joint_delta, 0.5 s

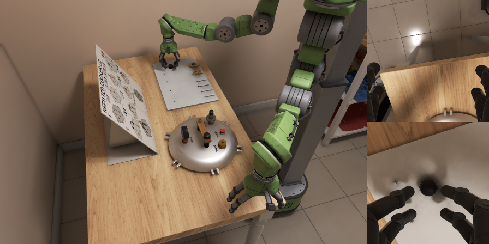R joints 27 4 52 40 141 118 -58, 508 -416 812, 0 0 -100, -99 15 0, 35, tips 19 -26 146, 18 26 147, -18 26 146, -18 -25 146. L joints 52 -6 76 42 122 146 -116, 356 552 938, 0 -1 -100, 100 -8 0, 126, tips 18 74 147, 18 -74 147, -18 -74 147, -18 74 147. Torso joints 716. Base. Camera 613 937 1730, -8 -69 -72, -99 15 -3

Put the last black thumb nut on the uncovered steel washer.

R500506475500515472515499i500500500m500500500r500500500 L500500499500500499500500 B500500500
